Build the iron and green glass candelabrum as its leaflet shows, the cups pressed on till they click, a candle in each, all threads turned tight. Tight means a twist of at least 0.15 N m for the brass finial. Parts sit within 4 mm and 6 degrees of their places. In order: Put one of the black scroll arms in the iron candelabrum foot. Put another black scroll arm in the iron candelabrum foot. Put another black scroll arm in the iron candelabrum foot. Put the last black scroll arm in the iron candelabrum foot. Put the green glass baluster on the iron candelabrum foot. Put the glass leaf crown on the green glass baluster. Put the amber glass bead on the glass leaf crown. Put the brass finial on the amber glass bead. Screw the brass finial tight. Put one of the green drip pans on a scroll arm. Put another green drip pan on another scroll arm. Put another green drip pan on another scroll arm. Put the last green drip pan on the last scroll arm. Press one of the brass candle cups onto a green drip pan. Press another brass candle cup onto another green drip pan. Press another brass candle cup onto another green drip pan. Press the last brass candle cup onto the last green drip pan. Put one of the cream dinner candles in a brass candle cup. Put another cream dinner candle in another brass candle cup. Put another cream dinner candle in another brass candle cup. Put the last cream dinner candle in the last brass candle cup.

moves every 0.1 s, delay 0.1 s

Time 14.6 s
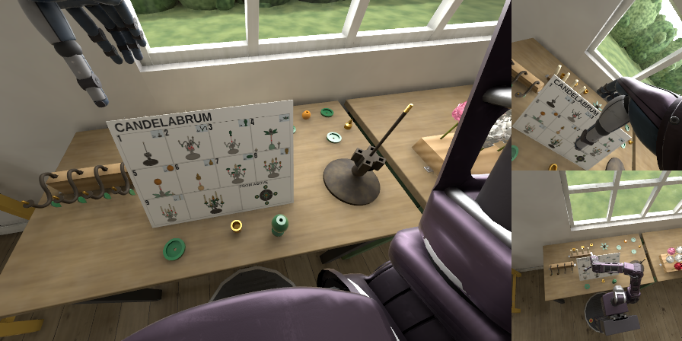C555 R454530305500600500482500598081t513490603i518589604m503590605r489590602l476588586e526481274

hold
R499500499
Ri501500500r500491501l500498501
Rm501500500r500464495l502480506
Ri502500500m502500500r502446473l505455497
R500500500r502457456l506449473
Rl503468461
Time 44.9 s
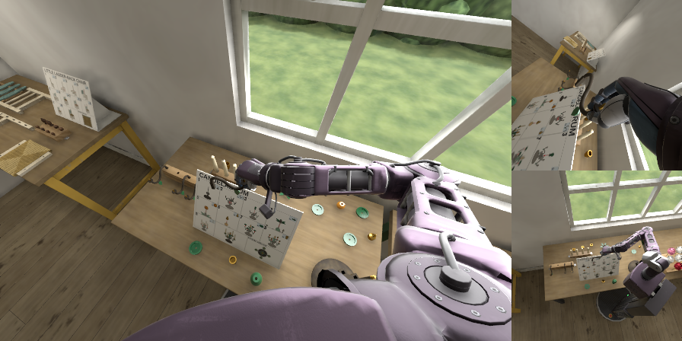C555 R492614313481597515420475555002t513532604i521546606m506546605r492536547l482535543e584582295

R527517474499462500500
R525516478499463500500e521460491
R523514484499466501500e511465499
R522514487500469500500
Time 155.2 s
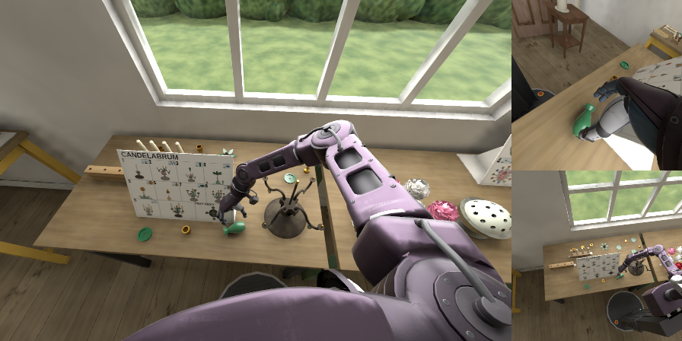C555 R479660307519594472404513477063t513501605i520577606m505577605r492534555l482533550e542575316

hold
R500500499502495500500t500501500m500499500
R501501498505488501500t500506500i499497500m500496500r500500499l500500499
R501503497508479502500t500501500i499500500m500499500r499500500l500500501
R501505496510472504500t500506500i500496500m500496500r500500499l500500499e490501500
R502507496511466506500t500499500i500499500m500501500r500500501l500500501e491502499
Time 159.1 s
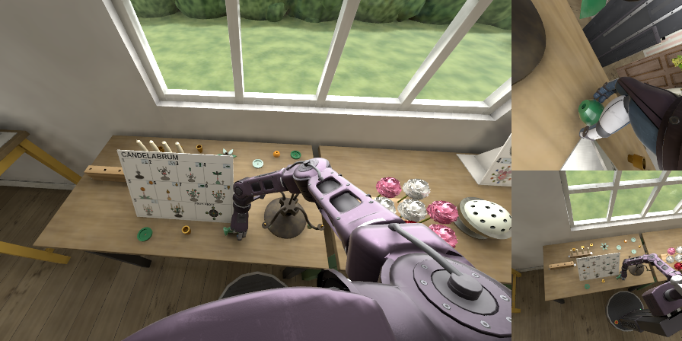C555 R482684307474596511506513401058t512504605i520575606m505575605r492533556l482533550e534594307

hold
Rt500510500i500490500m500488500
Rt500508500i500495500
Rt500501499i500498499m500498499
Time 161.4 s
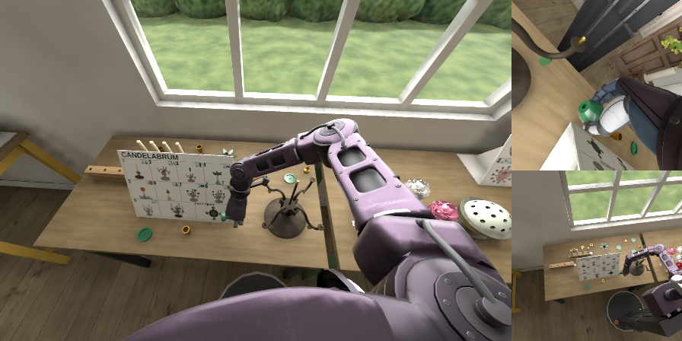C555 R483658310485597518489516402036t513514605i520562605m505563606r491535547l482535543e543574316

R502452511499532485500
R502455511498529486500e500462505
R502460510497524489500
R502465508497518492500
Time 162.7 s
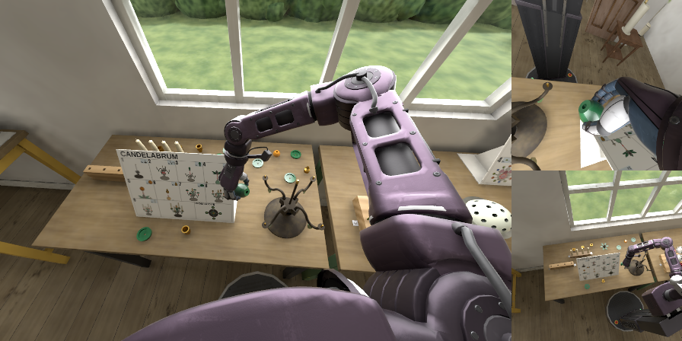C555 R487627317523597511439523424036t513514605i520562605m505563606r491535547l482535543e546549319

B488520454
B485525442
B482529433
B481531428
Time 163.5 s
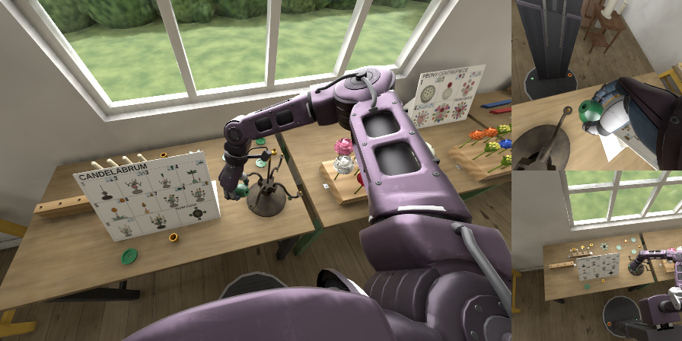C555 R487627318523597511439523424036t513514605i520562605m505563606r491535547l482535543e545549320

B492515466
B496507483
hold
hold
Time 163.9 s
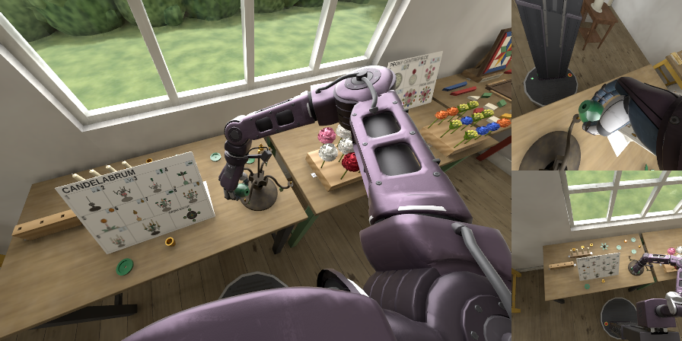C555 R487627318523597511439523425036t513514605i520562605m505563606r491535547l482535543e546549320

hold
hold
hold
R498492499499505498500
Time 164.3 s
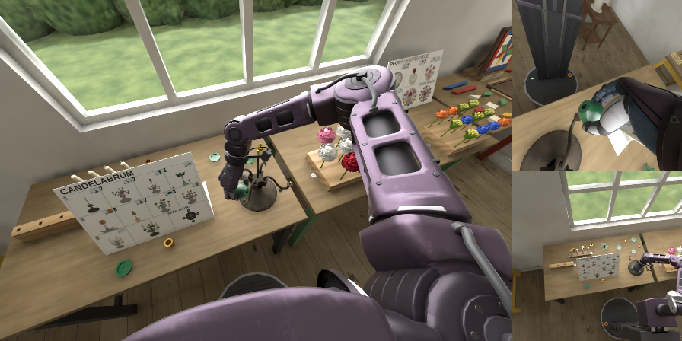C555 R487627317523597511439523424036t513514605i520562605m505563606r491535547l482535543e545549319

R499485501498511495500
R500476504495520492500
R500471505493526490500
R501470508490531489500e502482498
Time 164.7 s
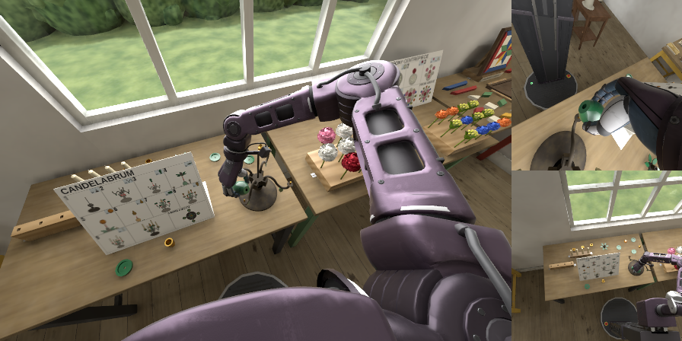C555 R487623318528596506433524430036t513514605i520562605m505563606r491535547l482535543e546546319

R502471511488534488500
R503474513486535490500
R504476513485535491500
R506478515484535494500e513498498
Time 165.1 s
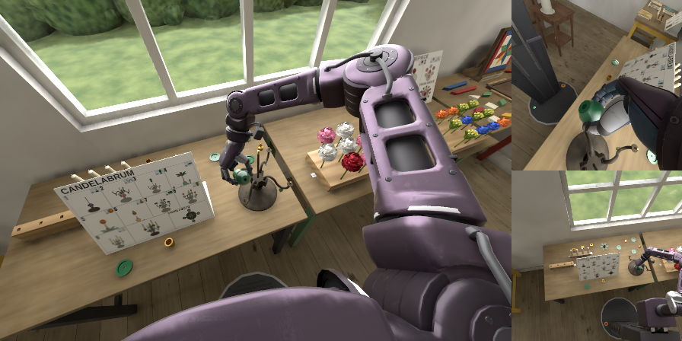C555 R488611321539589475411528463036t513514605i520562605m505563606r491535547l482535543e547541319

R507479515483534496500e516499497
R507481515483534498500e521507497
R508483514483533500500e525511496
R509484515483534502500e532516493
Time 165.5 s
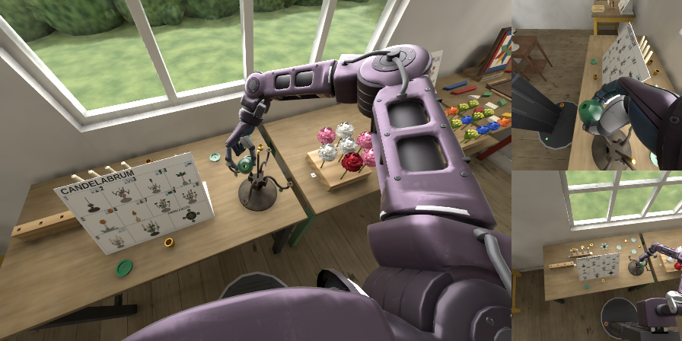C555 R491603326524577441404529499036t512514605i520562605m505563606r491535547l482535543e553541317

R510484516484534505500e536517490
R511484517485534507500e538521488
R512485517485533509500
R512486517487532511500
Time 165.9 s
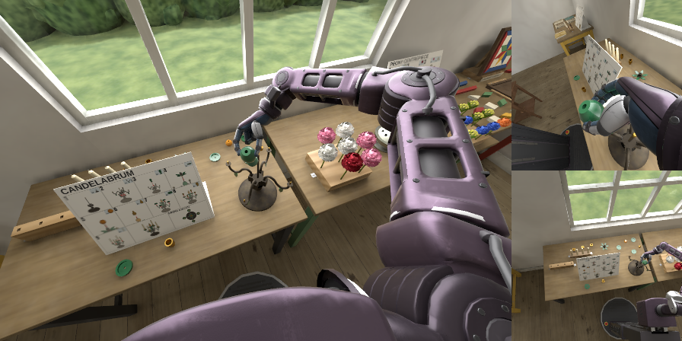C555 R493597331494564423409528531036t512514605i520562605m505563606r491535547l482535543e566548314

R512486518488532512500
R512486518490531513500
R513487519493529513500e532541475
R512490518495525511500i499488498m500485495r500501500e526543476
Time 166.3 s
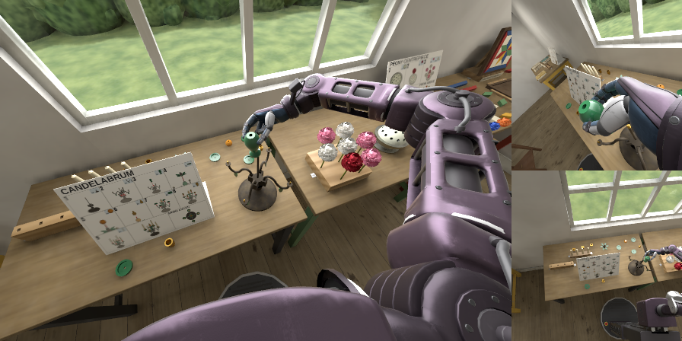C555 R497591340448544427428523566036t512514605i520562605m505563606r491535547l482535543e579553307

R513494518497521510500
R509495515498515508500
R505499510499510505500
R501500505
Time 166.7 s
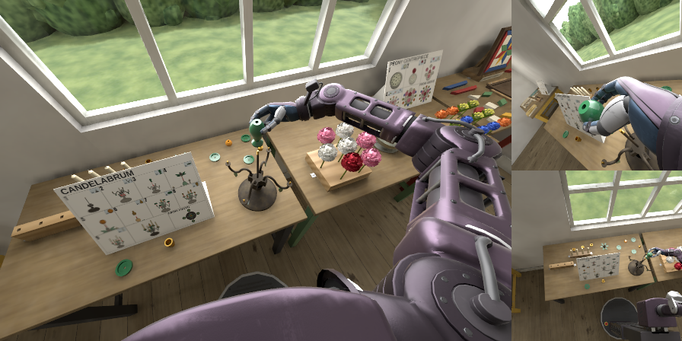C555 R501588348424532443446519582036t512514605i520561606m505563606r491536547l482535543e586565300

R500500500500502501500
hold
R499499498
hold
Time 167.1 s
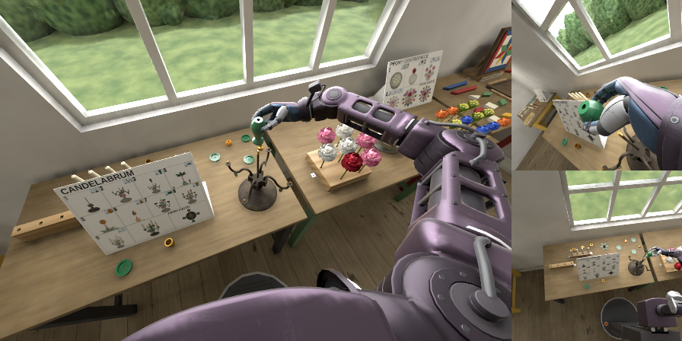C555 R502588349421530447450518585036t512514605i520561606m505563606r491536547l482535543e587565299

hold
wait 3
R498499498
hold
hold
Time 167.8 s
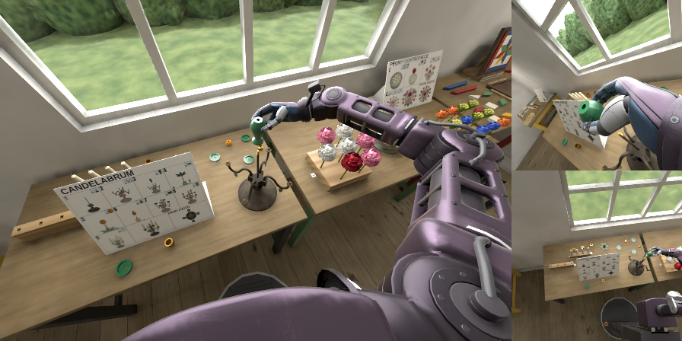C555 R501588349421530447450518585036t512514605i520561606m505563606r491536547l482535543e587565299

hold
R499505499
R499512499499500500500t503524494m500486495
R500519500498500500500e496516499
R500521500497500500500e495520498
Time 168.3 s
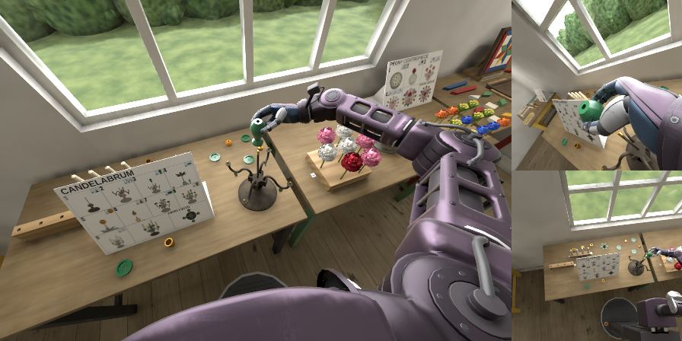C555 R501590349421530447450518585036t512514605i520561606m506563606r491536547l482535543e587567299

R500519500
R499514499
R499507498
hold
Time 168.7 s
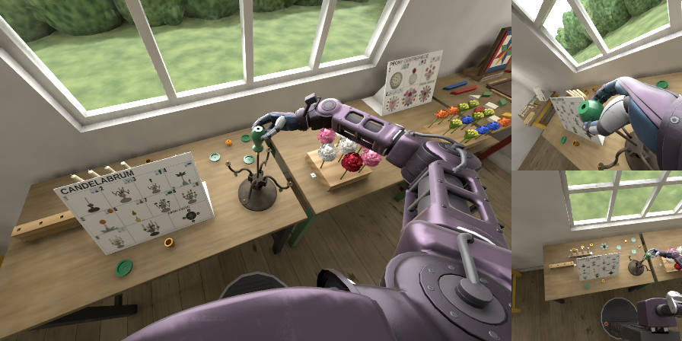C555 R502597349421528446450520584036t512514605i520561606m506563605r491536547l482535543e585572298

hold
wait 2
R499500499
R499502499t504524494i498488497
R499504499
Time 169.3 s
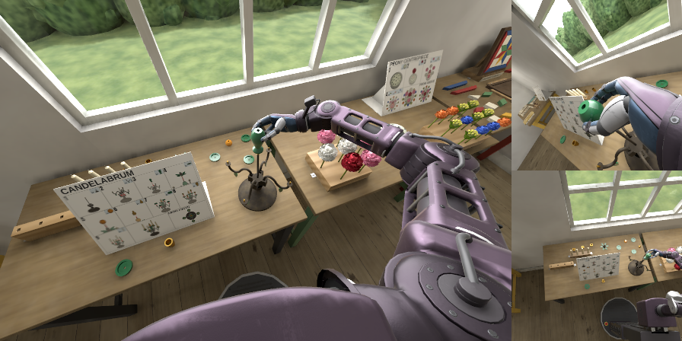C555 R502598349421528446450520584036t512514605i520561606m506563605r491536547l482535543e585573298

R499505499
R499505498
R499505498
R499505498
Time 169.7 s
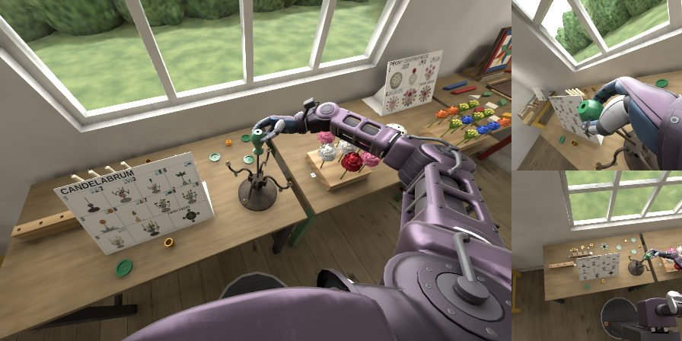C555 R502600350421528446450520584036t514514605i520561605m506563605r491536547l482535543e584574298

R499505498
R499504498
hold
R499500499500500499500
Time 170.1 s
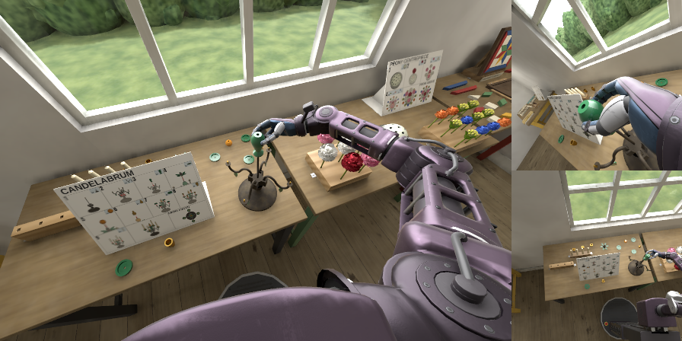C555 R501602349421528446450520584036t514514605i520561605m506563605r491536547l482535543e584575298

hold
Rt502525493m499486495
R499500498
R499507498
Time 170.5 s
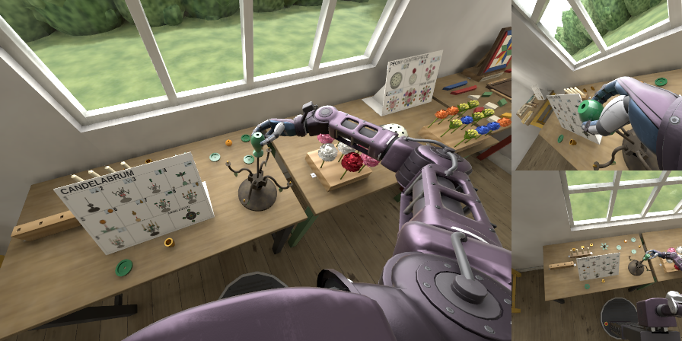C555 R501602349421529446450521584036t514514605i520561605m506563605r491536547l482535543e584575298

R499516498
R499525498
R500533498t499525494
R500540499t497525494i498487497m499488497
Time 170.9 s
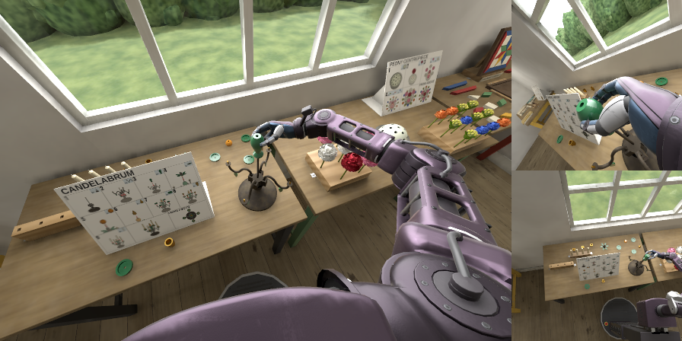C555 R501606350421528446450519584036t518513604i521562605m506562605r491536547l482535543e582578299

R499533499t502524494
R499531498
R498530498t504525494m500486496e487522496
R498531498e485524495
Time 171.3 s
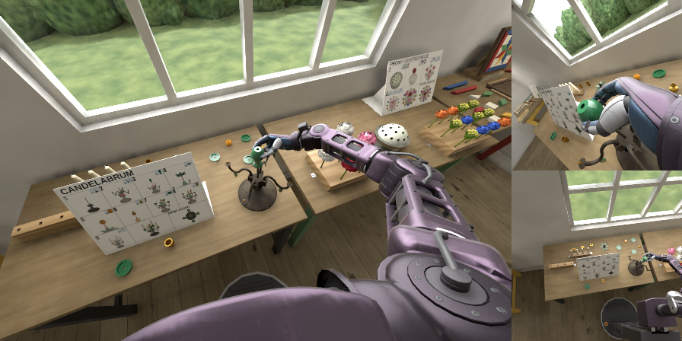C555 R502620349421529446450521584036t514514604i520562605m505563605r491536547l482535543e578585297

R498533498
R498532498
R498530498
R498524498
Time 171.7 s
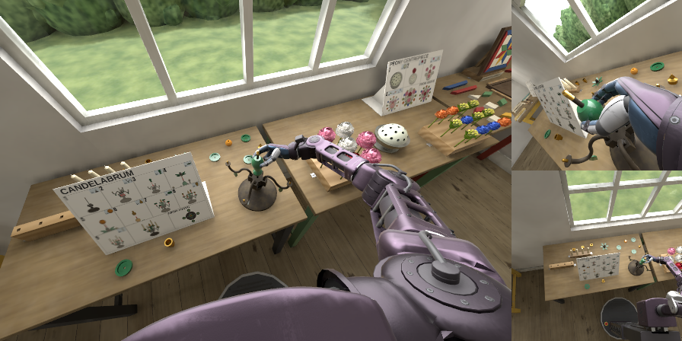C555 R501633350421529446450520584036t516513605i520562605m505562605r491536547l482535543e572593296

R498518498
R498510498
Rt504525493m500487495
hold
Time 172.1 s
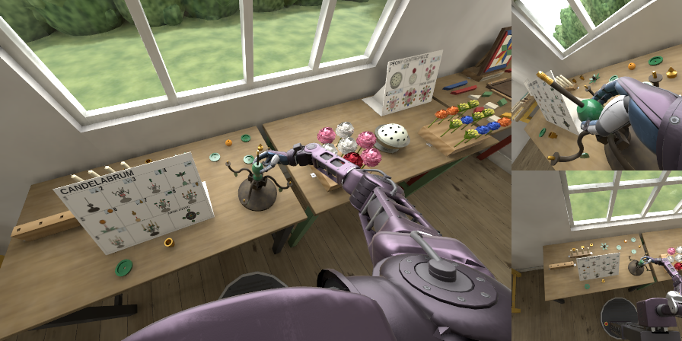C555 R502640350421529446450520584036t516513605i520562605m505562605r491536547l482535543e567597296

hold
Rt502513498i499493499m500493498
Rt499500500i499500500m500500501
Rt500498500i500502500m500502500
Rt500496500i500504500m500504500
Rt500491500i500511500m500510500r500500501l500500501
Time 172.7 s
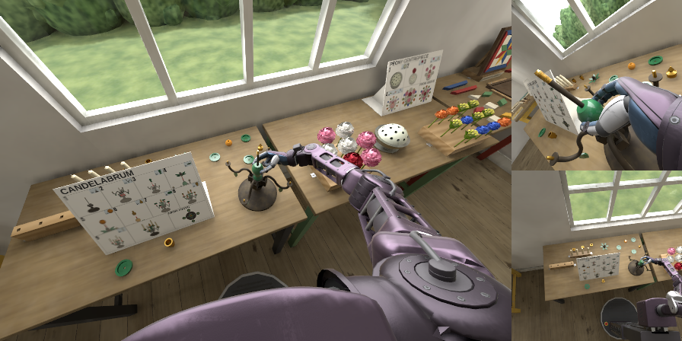C555 R501641350421529446450520584040t516511604i520563606m505564606r491536547l482535543e567597296

Rt498490500i500513500m500513500r500497503l501498502
Rt498494500i500509500m500509500r500499505l500498504
Rt498498500r500499503l500499503
Rr500500502l500500502
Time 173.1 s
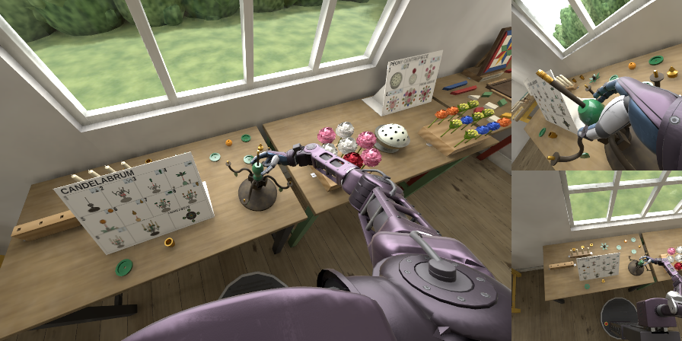C555 R501640350421529446450521584061t515502605i520576606m505576606r492534550l482533545e567597296

Rt499501500r500500502l501500501
R503498501t499501500i500499500l500500501
R509496506r500500502l500500501
R515494510r500500502l500500501
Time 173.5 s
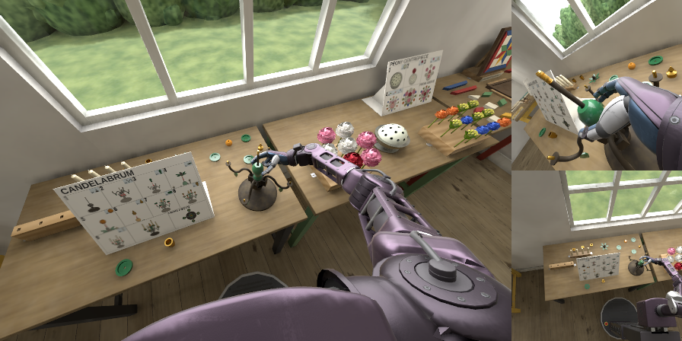C555 R502640350421529446450521584061t513503605i520576606m505576606r492534553l482533547e567597297

R519492513l501500501
R519491513r500500502l501500501
R515493511r500500501l500500501
R509496506l500500501
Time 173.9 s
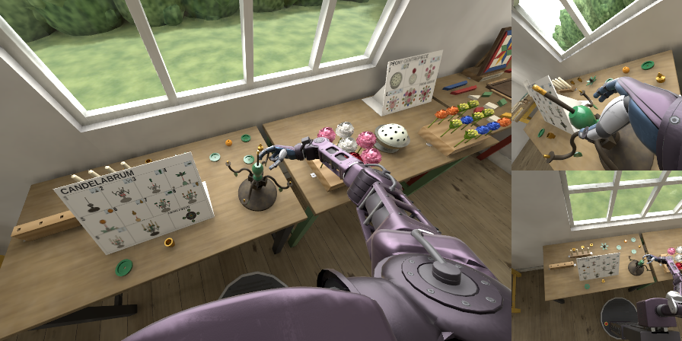C555 R509637355421529446450521584060t513503605i520575606m505576606r492534555l482533549e566595299

R504498502l500500501
hold
hold
hold
R499495501501504496500t500512500i500490500m500488500
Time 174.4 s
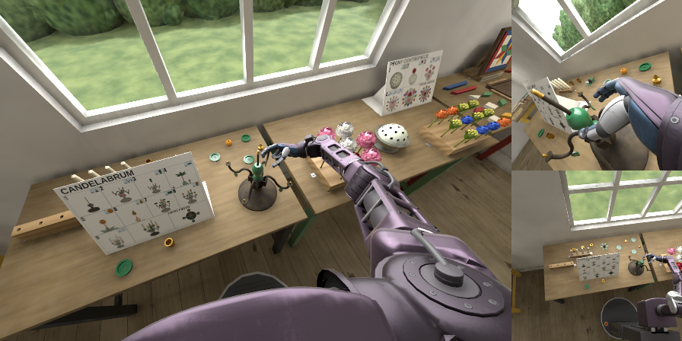C555 R511637356421529446450521584060t513503605i520575606m505576606r492534555l482533550e565594300

R499490503501508490500
R500485506502514482500i500491500m500493500
R499483507503519476500t500505499i500498499m500497499
R498482509504521474500t500502500i500498500m500498500
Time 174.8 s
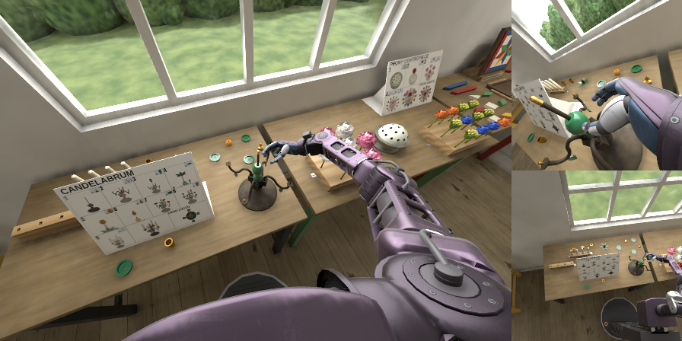C555 R511635358421539453461525588040t513513605i520566606m505566606r492534555l482533550e573590298

R497483509504520474500t500506499i499495499m500495499r500500499
R497485510503517477500t500502500i500498500m500498500r500500499
R498488510502514481500t500499500m500501500r500500501
R499493509502511485500i500502500m500502500r500500501
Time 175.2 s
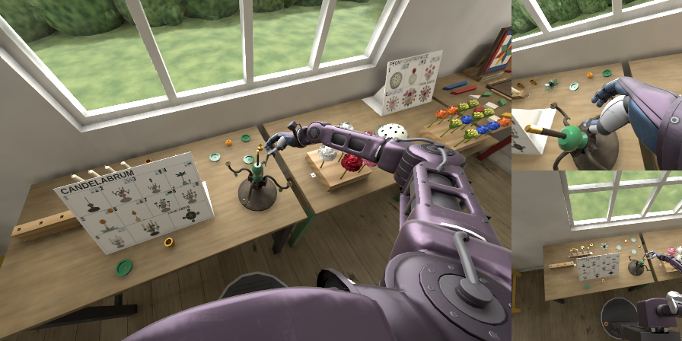C555 R511630362428564473490529595032t513518604i520562605m505562605r492534555l482533550e582573301

R499497507501508489500i500501500m500501500
R499499505501505493500
hold
hold
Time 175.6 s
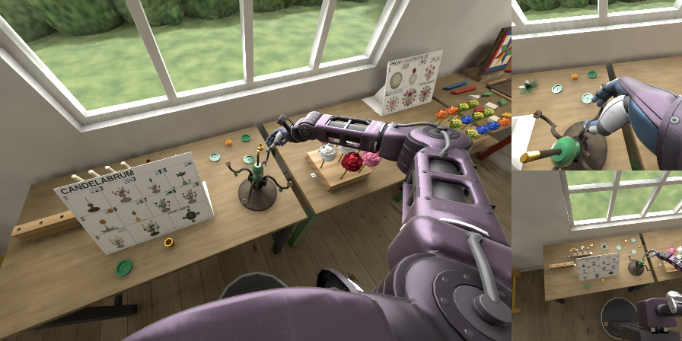C555 R511628366438577484509527596035t513516604i520563605m505564605r492534556l482533550e580567304

hold
hold
B504503505
B513508514
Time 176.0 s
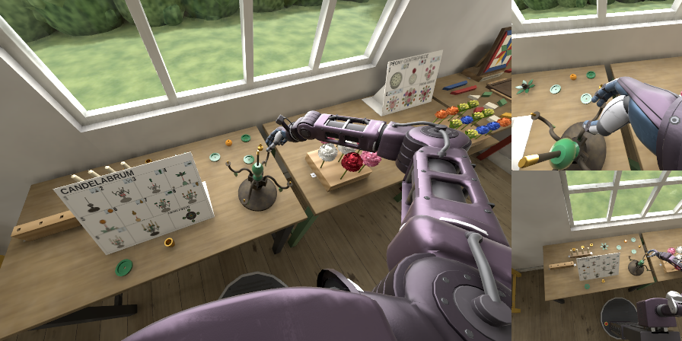C555 R511628366439577484510527596035t513516604i520563605m505564605r492534556l482533550e580567304

B524515527
B534522538
B542529549
B549534556
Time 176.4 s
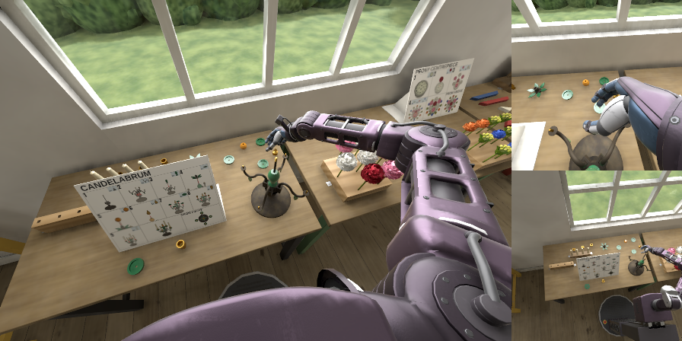C555 R510628367438577485510527596035t513516604i520563605m505564605r492534556l482533550e582567302

B552536560
B554538563
B553538563
B550535559
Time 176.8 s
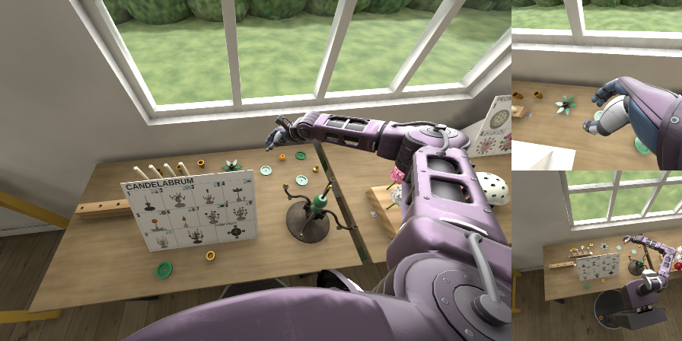C555 R511628366439577484510527596035t513516604i520563605m505564605r492534556l482533550e584567299

B546532554
B538526544
B530520534
B520513523
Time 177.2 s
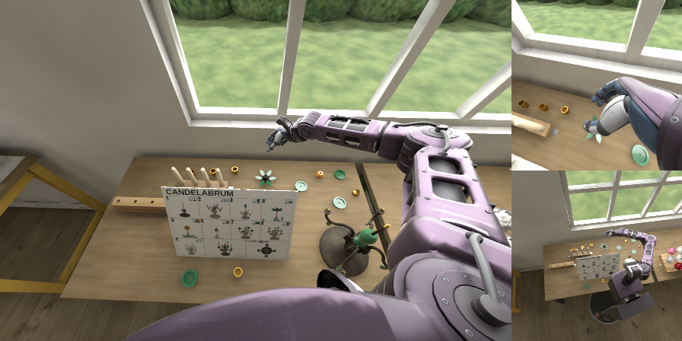C556 R512628365439578484510527596035t513516604i520563605m505564605r492534556l482533550e584567300

hold
hold
hold
hold
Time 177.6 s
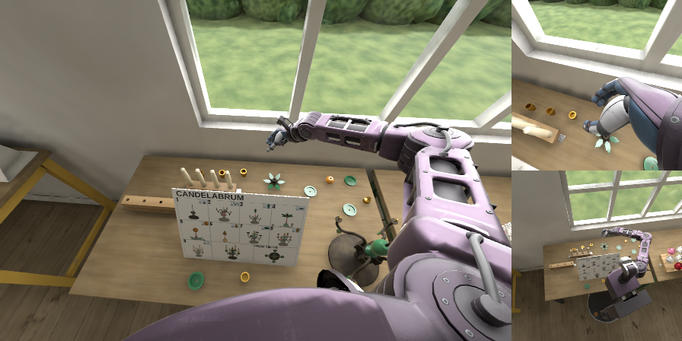C555 R512628366439577484510527596035t513516604i520563605m505564605r492534556l482533550e581567303

hold
hold
hold
hold
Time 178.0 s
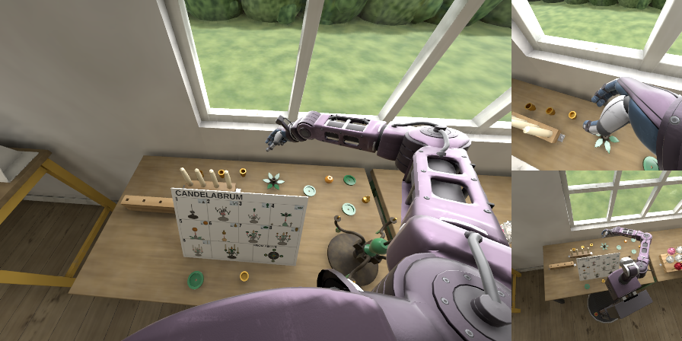C555 R511628366439577484510527596035t513516604i520563605m505564605r492534556l482533550e580567304

hold
R502509497500502497500
R504522496500504493500
R507539493501508486500
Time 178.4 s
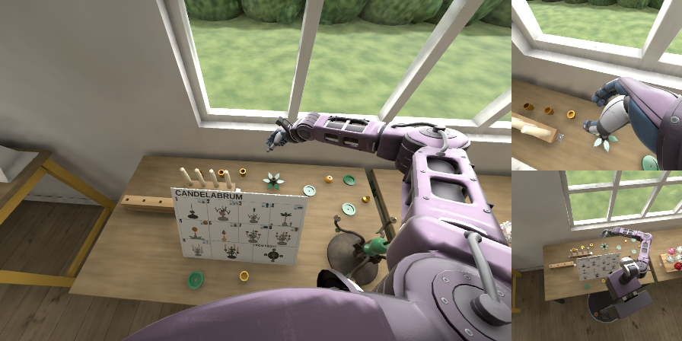C555 R511629366439578485511527596035t513516604i520563605m505564605r492534556l482533550e580567304

R509552492502512479500
R509560491502515473500
R509561493501515472500e464528509
R507554494501513475500
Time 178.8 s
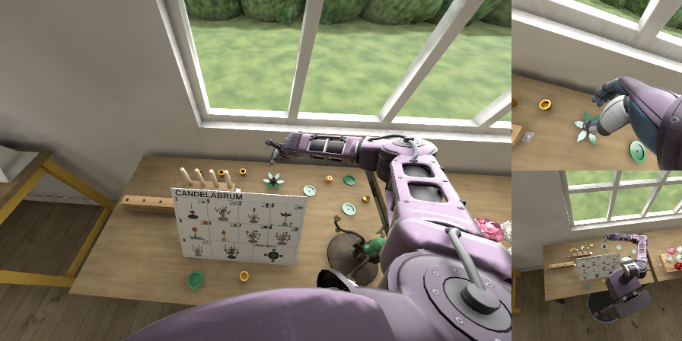C555 R516651364462592493533520592036t513516604i520563605m505564605r492534556l482533550e574575305

R506545495500509480500
R505533495500506487500
R503522496500503493500
R501511498500502496500
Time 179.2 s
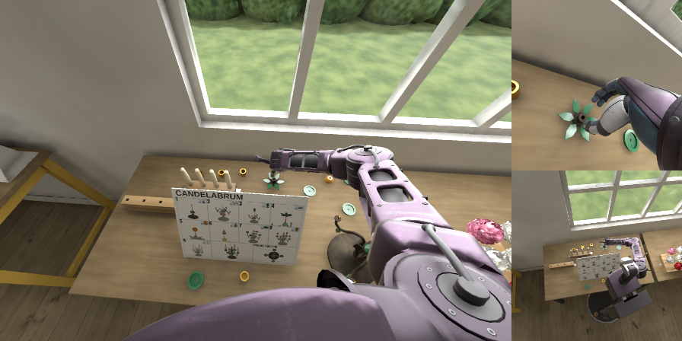C555 R520667362484599496546511588036t513516604i520563605m505564605r492534556l482533550e562585307

R500504499500501498500
hold
hold
hold
hold
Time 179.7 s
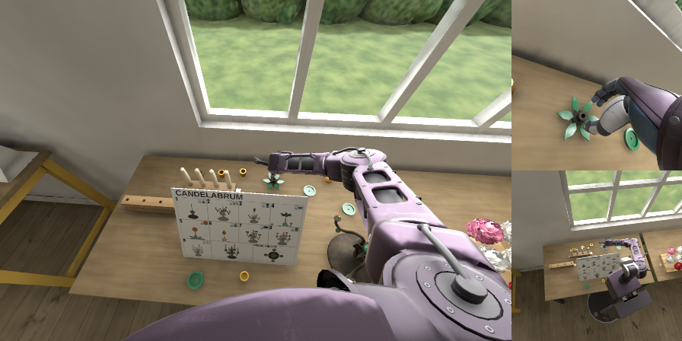C555 R520669362486599496548510587036t513516604i520563605m505564605r492534556l482533550e559586307

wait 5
R499508500
R499518501
R499527501
R499530500
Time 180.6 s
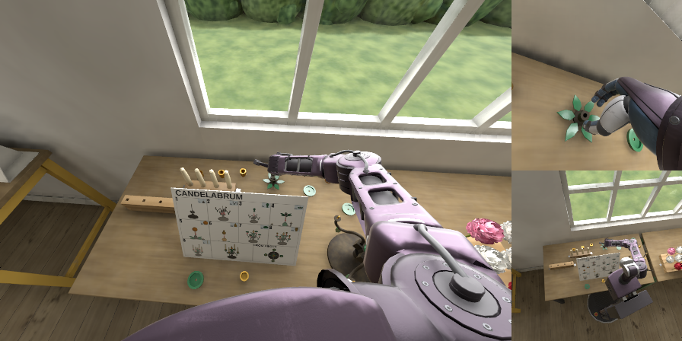C555 R520672363486599496548511587036t513516604i520563605m505564605r492534556l482533550e558588307

R499525499
R499518499501500500500
R499509499
hold
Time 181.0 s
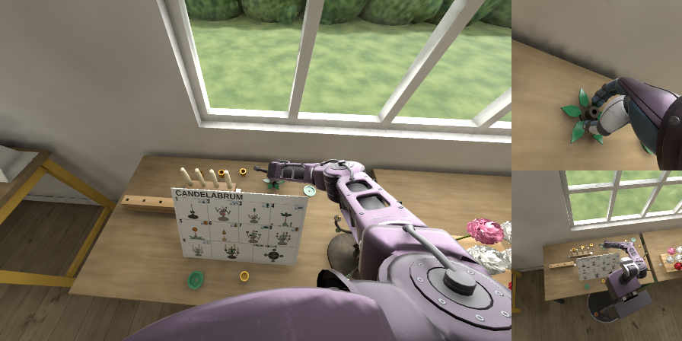C555 R520683363486599496548510587036t513516604i520563605m505564605r492534556l482533550e551594305

hold
hold
Rt500512500i500489500m500488500
hold
Rt500511500i500489500m500489500
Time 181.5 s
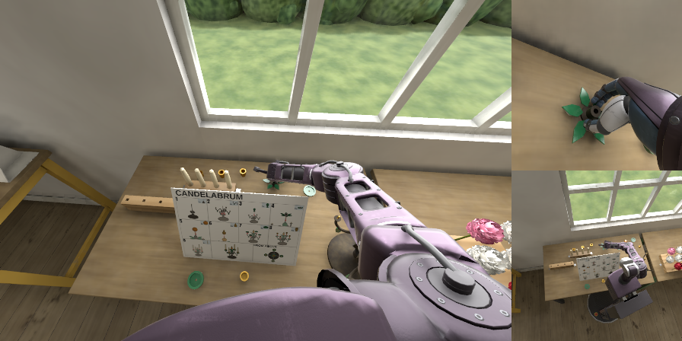C555 R520683363486599496547510587025t513521604i520558605m505558605r492534556l482533550e551595304

Rt500504499i500498499m500498499r500500499
Rt501508497i499498499m500497498r500500498l500500498
Rt501514495i499496498m499494497r500500497
Ri499495498m499493497l501500498
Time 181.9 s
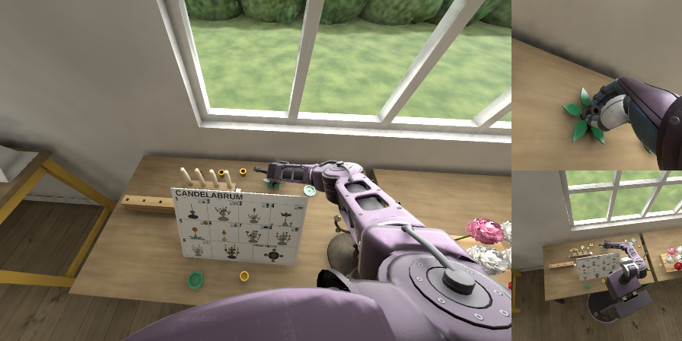C555 R520683363486599496548510587013t513527604i520552605m505554605r492534554l482533549e551595304

Ri499493498m500492497r500500498l501501498
Rt500507498i500496499m500494498r500500498
Rr500500498l500500498
Rr500500498l500500498
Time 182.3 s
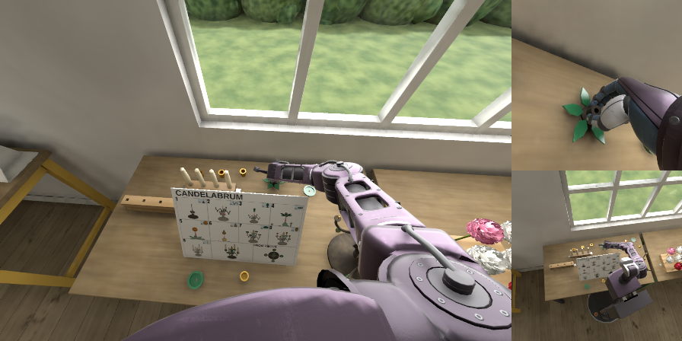C555 R520683363486599496548510587012t513528604i520552604m505553605r492534552l482534547e551595304

R500498499r500500498
R500490499500499500500e507492504
R500478499500498500500t500508498m500494498r500501498l500501498e515484507
R499461497500495500500e526474509
R499447495500492500500t500509497i499496499r500501498e535467508
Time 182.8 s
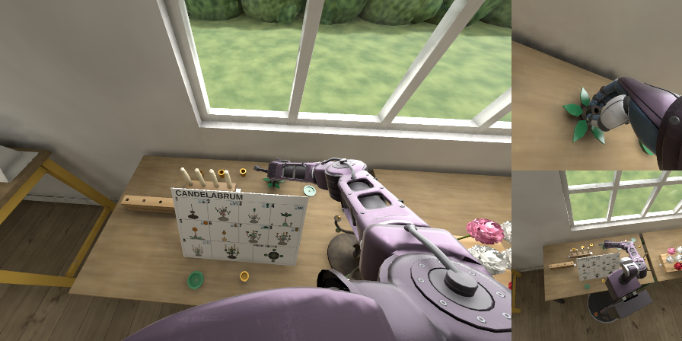C555 R520680363486599496547510588013t513527604i520551604m505553605r492534549l482534544e553592305

R500437491500487500500t500511496i499495499m500493497e540461506
R500432487499484500500t500513496m500492497r500501499e541458502
R500430484499481500500i499494498e540457498
R499430481499480500500t501513496m499491497e539458493
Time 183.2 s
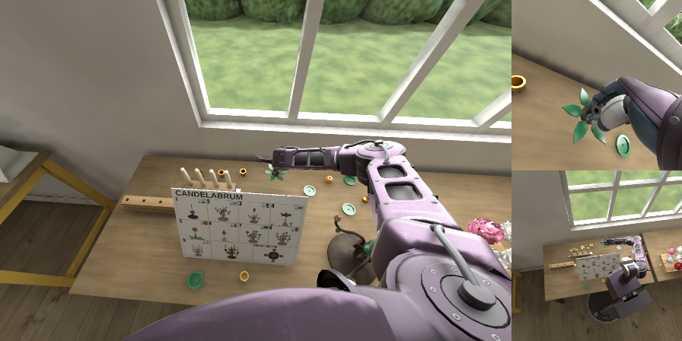C555 R520658360487599495533510594012t513528604i520551605m505553605r492535547l482535543e568579307

R499430479499478500500t501514496i499494498m499491496r499501499e536459490
R499431477499478500500e534459487
R500432474499478500500e530462485
R500433472500479500500e527464483
